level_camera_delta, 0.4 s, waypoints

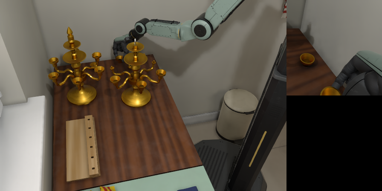R -132 926 1335, -15 98 -14, -70 -1 71, 25, tips 19 24 149, 20 84 150, 8 53 79, -13 49 71. Base. Camera 1009, 0 68 74, 100 0 0

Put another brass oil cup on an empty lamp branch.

R527431467497489498485t501508499i501492499m500501496r500500498 B500500500
